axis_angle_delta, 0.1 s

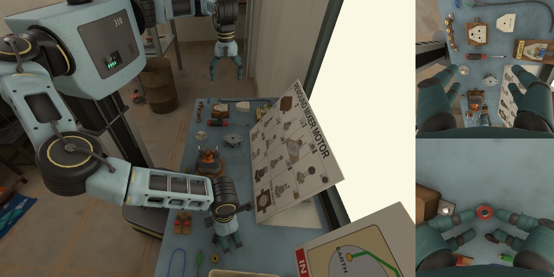R 539 -268 -5, 0 0 -100, 63 -78 0, 27, tips 19 -21 109, 19 22 109, -19 22 109, -19 -22 109. L 403 228 251, 0 0 -100, 97 25 0, 90, tips 19 53 131, 19 -53 131, -19 -53 131, -19 53 131. Base. Camera 611 -478 619, -29 65 -70, 94 34 -7

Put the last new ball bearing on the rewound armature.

right position: 0.0 0.0 0.0; gripper: 1.9; thumb: 0.0 0.5 0.0; index: 0.0 -0.5 0.0; middle: 0.0 -0.5 0.0; ring: 0.0 0.5 0.0
left position: 0.0 0.0 0.0; gripper: 9.0; thumb: 0.0 0.0 0.0; index: 0.0 0.0 0.0; middle: 0.0 0.0 0.0; ring: 0.0 0.1 0.0
base: 0.0 0.0 0.0
